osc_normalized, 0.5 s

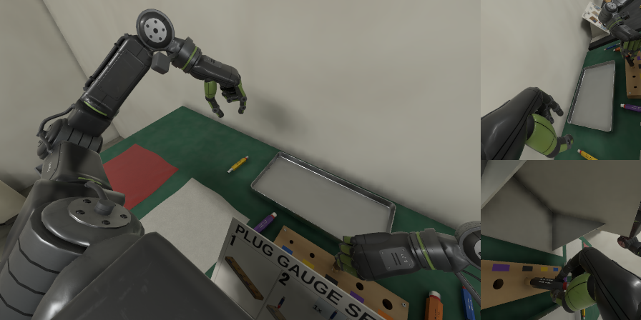R 346 -52 110, 25 40 -88, -82 57 2, 7, tips 15 31 124, 15 60 125, 7 45 63, -10 43 56, -22 42 51. L 422 332 303, 11 -13 -98, -63 75 -18, 22, tips 15 -21 124, 15 -73 125, 6 -44 74, -10 -40 66, -22 -39 60. Base. Camera 87 49 582, 55 41 -73, 60 -80 0

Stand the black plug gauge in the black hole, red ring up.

[-0.033, -0.047, -0.022, 0.129, -0.085, -0.004, 1.00, 0.000, 0.000, 0.000, 0.000, 0.000, 0.000, 0.000, 0.000, 0.000, 0.000, 0.000, 0.000, 0.000, 0.000, 0.000, 0.000, 0.000, 0.000, 0.000, 0.000, 0.000, 0.54, 0.000, 0.000, 0.000, 0.000, 0.000, 0.000, 0.000, 0.000, 0.000, 0.000, 0.000, 0.000, 0.000, 0.000, 0.000, 0.000, 0.000, 0.000]
